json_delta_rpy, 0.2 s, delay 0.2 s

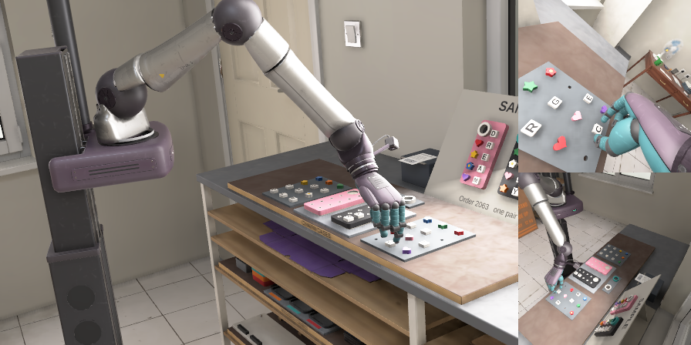R 589 -256 51, 0 0 -100, 34 -94 0, 13, tips 15 27 125, 15 67 126, 6 44 74, -10 40 66, -22 39 60. Base. Camera 145 -1604 639, 12 95 -29, 98 -16 -10

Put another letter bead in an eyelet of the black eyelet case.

{"arm": {"position": {"x": 0.4, "y": -1.2, "z": -10.5}, "grip": 0.14}}
